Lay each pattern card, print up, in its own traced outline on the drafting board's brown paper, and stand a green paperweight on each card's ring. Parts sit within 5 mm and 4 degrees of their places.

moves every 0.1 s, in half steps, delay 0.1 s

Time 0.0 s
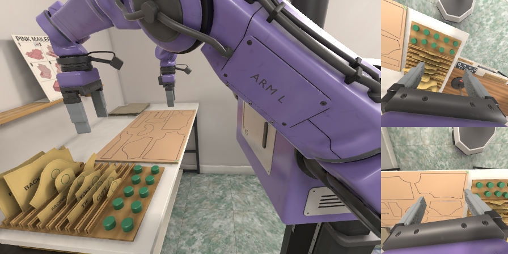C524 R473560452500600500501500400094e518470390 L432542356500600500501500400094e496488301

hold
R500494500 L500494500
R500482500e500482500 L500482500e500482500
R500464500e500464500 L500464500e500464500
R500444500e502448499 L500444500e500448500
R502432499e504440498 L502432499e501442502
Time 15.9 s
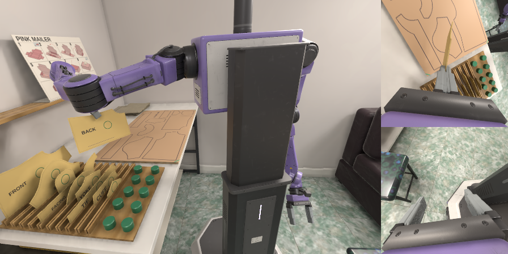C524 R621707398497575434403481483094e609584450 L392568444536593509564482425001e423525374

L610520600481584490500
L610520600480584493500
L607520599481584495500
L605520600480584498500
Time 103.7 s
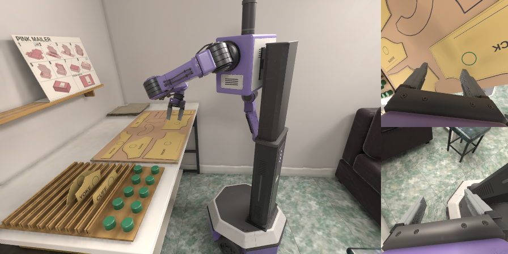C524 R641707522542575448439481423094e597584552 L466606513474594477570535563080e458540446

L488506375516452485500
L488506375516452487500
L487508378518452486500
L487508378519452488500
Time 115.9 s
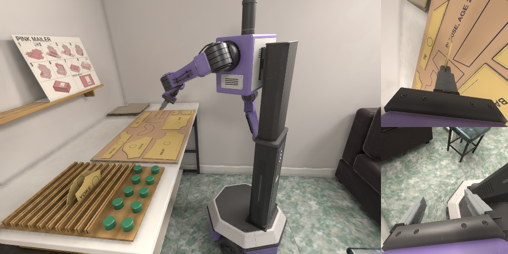C524 R640707522542575448439481423094e597584552 L441601561435575492575566509001e473541484

L511544597502542510500e560506553
L507548564503530507500
L502546536
L500534515
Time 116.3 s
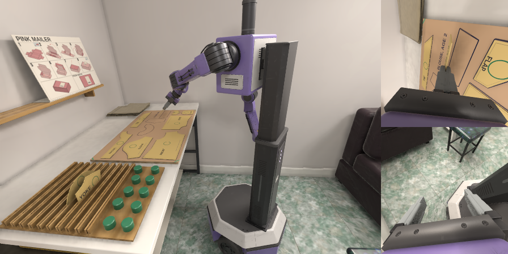C524 R640707522542575448439481423094e597584553 L444607578430571507571570491001e483541494

hold
hold
hold
hold
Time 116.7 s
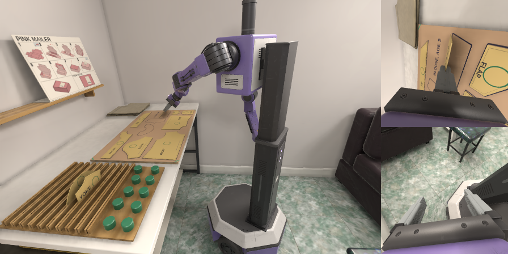C524 R640707522542575449439481423094e597584553 L444611580430571511570571489001e486542495

hold
L499506498
L500510500500500500533
hold
hold
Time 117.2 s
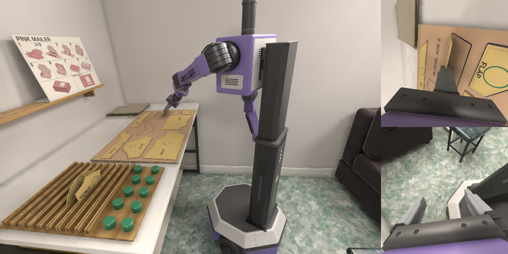C524 R640707522542575448439481423094e597584553 L443612580430571511570571489013e486543495

hold
hold
L506502498
L510502498
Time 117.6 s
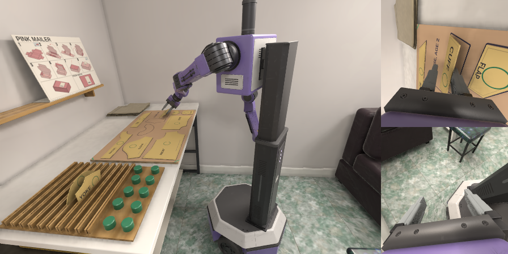C524 R641707522542575448439481423094e597584553 L444612580430571511570571489034e486543496

L516502496
L518500497
L522500495
L526496496
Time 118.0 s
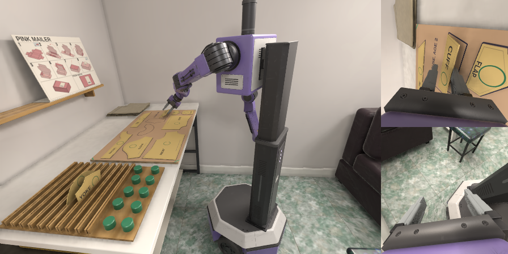C524 R640707522542575448439481423094e597584553 L445613579430571511570571489034e486543495

L528484495
L526468496e482496488
L518450497e477492486
L512440497
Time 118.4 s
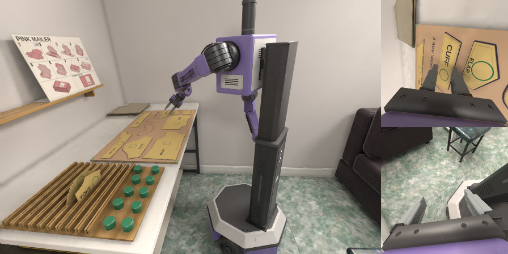C524 R640707522542575448439481423094e597584553 L449611579430571511570571489034e484543494

L506444500
L502456499
L502474499
L500486500
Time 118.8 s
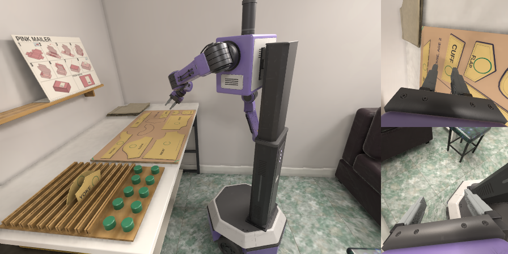C524 R640707522542575448439481423094e597584552 L451603579430571511570571489034e481541492

hold
hold
hold
L495498476499490498486
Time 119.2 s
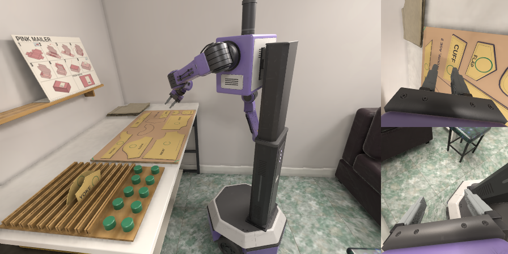C524 R641707522542575448439481423094e597584553 L451601579430571511570571489034e480540492

L489498451500480496500
L476496410501464491500e460512456
L468496379499450487500e453516437
L463494355500440485500e447520422
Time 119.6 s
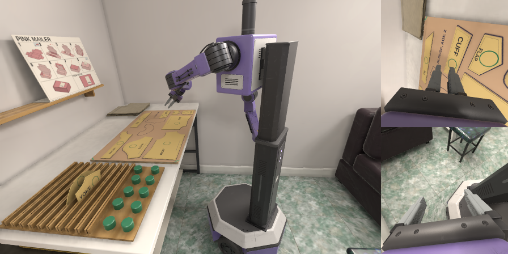C524 R641707522542575448439481423094e597584553 L449601571431572504572569497020e477540489

L460492343501434482500e446518414
L460492337502430484500e446512405
L459492335504430483500e449508402
L461492335504428483500e453502394
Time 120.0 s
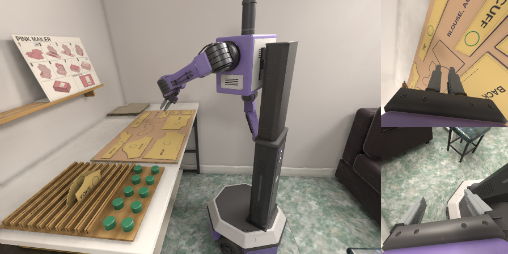C524 R641707522542575448439481423094e597584553 L443600548440578483575562523020e469543477

L462492336507428484500e456494391
L463490336507428484500e459484387
L464490338507428486500e463478383
L464492338510428487500e468472379
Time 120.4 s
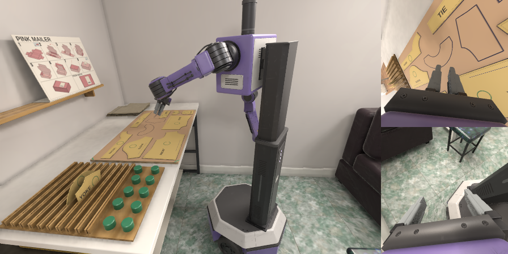C524 R640707522542575448439481423094e597584552 L438598524456584468566554551020e461543460

L465492339510428487500e477470373
L464492342513428488500e486468370
L464490342513428490500e495464370
L465490344514428492500e505462368
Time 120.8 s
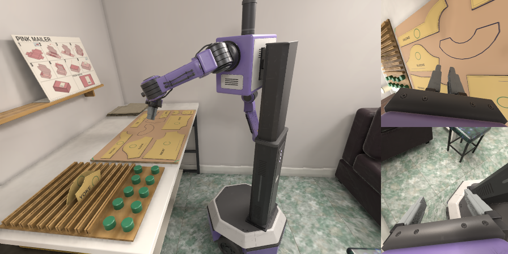C524 R640707522542575448439481423094e597584553 L432597500475588461546547575020e457539441

L465490344515430494500e514460369
L464490346517430493500e522458374
L462490347517430495500e530456378
L461490350516430498500e538454385
